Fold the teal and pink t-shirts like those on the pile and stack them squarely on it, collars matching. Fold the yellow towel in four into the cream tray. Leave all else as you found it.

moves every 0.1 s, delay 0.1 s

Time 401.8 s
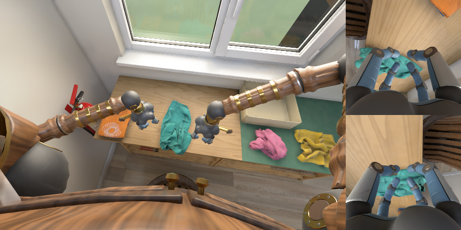C562 R546709329494600501410495456036t500473679i528500679m500528678r472500678e632575324 L469707351513598516409505542037t500528679i528500679m500472679r472500679e368631292

Le494477522
L500499499e497484516
Le499493508
hold
hold
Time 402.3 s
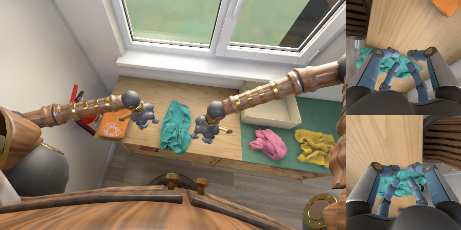C562 R546709328494600501410495456036t500473679i528500679m500528678r472500678e632574324 L468707351513598515409505542037t500528679i528500679m500472679r472500679e364620301

hold
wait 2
L500500498
L499500498499499500500
L498500497499498500500
L497500497498498500500
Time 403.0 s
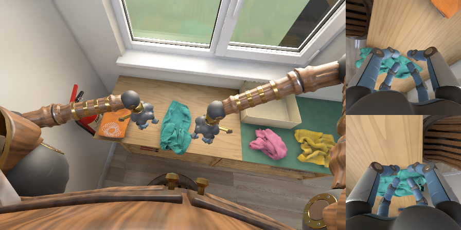C562 R546709328494600501410495456036t500473679i528500679m500528678r472500678e632574324 L468707351513598515409506541037t500528679i528500679m500472679r472500679e364620300

L497501496498498500500e501505495
L496501496498497499500e501506493
L496502496497497499500e500505493
L496502496497496500500e501506494
L495502495496496500500e501506493
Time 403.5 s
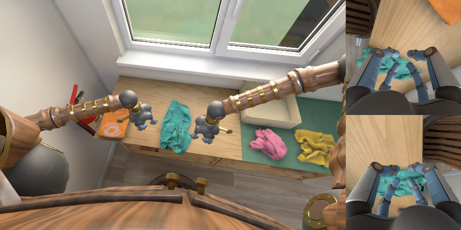C562 R546709328494600501410495456036t500473679i528500679m500528678r472500678e632575324 L466708349513599511407509536037t500528679i528500679m500472679r472500679e364622297

L495502494496496499500e500506492
L494502494496495499500e500506491
L494502493495495499500e501508490
L494502493495494499500e501508489
L494502492495494498500e501508489
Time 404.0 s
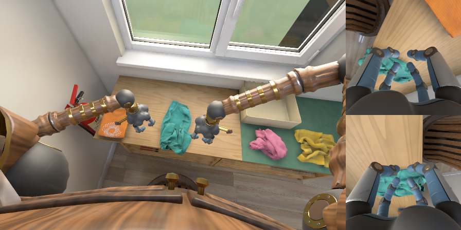C562 R546709328494600501410495456036t500473679i528500679m500528678r472500678e632575324 L462710346515599503404514525037t500528679i528500679m500472679r472500679e364627289

L494502491494494498500e501508488
L494501491493494498500e503510487
L494501491493493498500e503510486
L495501490493493497500e503510486
L495501490493493497500e504510485
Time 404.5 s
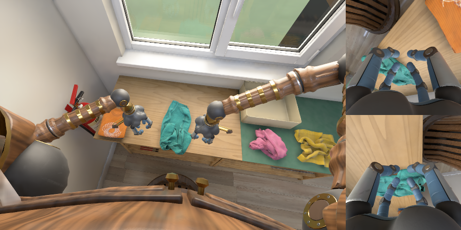C562 R546709328494600501410495456036t500473679i528500679m500528678r472500678e632575324 L459711341519598494403520512037t500528679i528500679m500472679r472500679e364631282

L495500490493493497500e504511484
L496499489492493496500e505511484
L497498489492492495500e506512484
L497498490492492495500e507512483
L497497490491492495500e508512483
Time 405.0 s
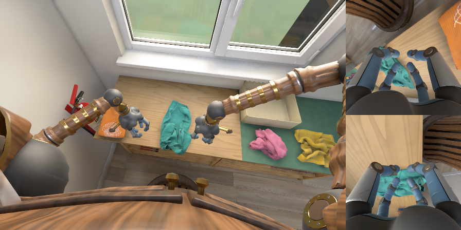C562 R546709329494600501410495456036t500473679i528500679m500528678r472500678e632574324 L457711336529594483404528494037t500528679i528500679m500472679r472500679e366636272

L498495490491492494500e509512483
L499495490492492493500e509512482
L499494490492492492500e510513482
L500492491491493492500e512513483
L500491492491493491500e513513484
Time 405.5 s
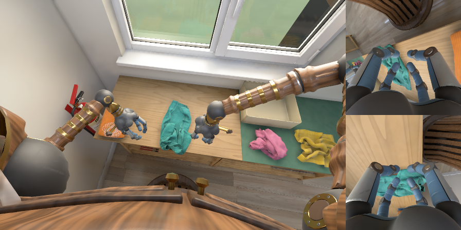C562 R546709329494600501410495456036t500473679i528500679m500528678r472500678e632574324 L456708331544586474411538474037t500528679i528500679m500472679r472500679e370643260

L500490493492492491500e513513483
L500488493492492490500e515513483
L500486494493492489500e516513484
L499485496493492488500e517513485
L499484497493493488500e518513487
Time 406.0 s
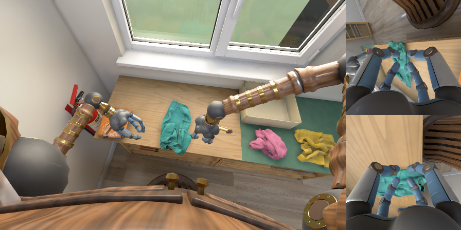C562 R546709329494600501410495456036t500473679i528500679m500528678r472500678e632574324 L456701327564571471426549455037t500528679i528500679m500472679r472500679e378650249

L498482497494493487500e519512487
L497481498495493486500e521513487
L497480499496493486500e522513489
L497480500497493486500e522512491
L498483499498494486500e523512492
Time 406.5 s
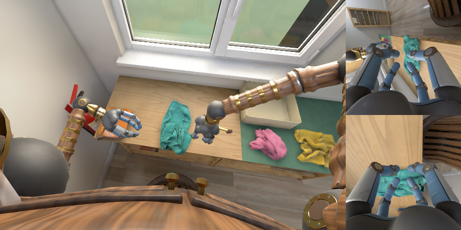C562 R546709329494600501410495456036t500473679i528500679m500528678r472500678e632575324 L455690327584549476447561440037t500528679i528500679m500472679r472500679e388657241

L502489498499496487500e525513494
L510498497500497489500e526513496
L520506496501499491500e528513497
L529514496502500493500e529512499
L536517497502501495500e530512501
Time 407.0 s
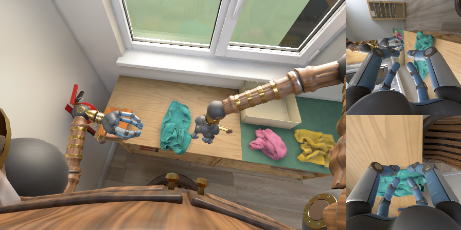C562 R546709329494600501410495456036t500473679i528500679m500528678r472500678e632575324 L463689327594528482467571438037t500528679i528500679m500472679r472500679e406664235

L539517497503502496500e531512503
L540516499505502497500e531511505
L541514501506503497500e531510507
L541511503506503497500e530509510
L541508506506503498500e530508511
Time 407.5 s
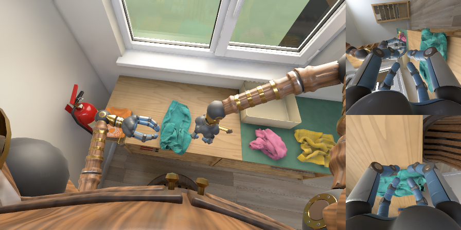C562 R546709329494600501410495456036t500473679i528500679m500528678r472500678e631575324 L485697327595522480470578446037t500528679i528500679m500472679r472500679e422670238

L541506508507503498500e529507513
L540504509508503498500e528506514
L538502511509503498500e527505516
L536501513510503499500e525504518
L535500515510503500500e523503520
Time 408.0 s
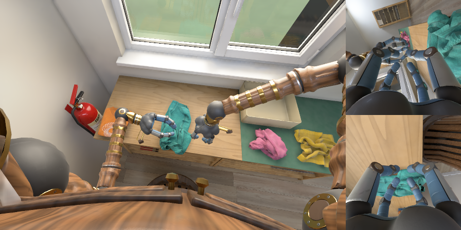C562 R546709329494600501410495456036t500473679i528500679m500528678r472500678e631575324 L505700332595521477471586459037t500528679i528500679m500472679r472500679e434673243

L533498517511504500500e521503522
L530497519511504500500e519502524
L528496520512504501500e516500525
L525496521512504502500e514499525
L522496522512504503500
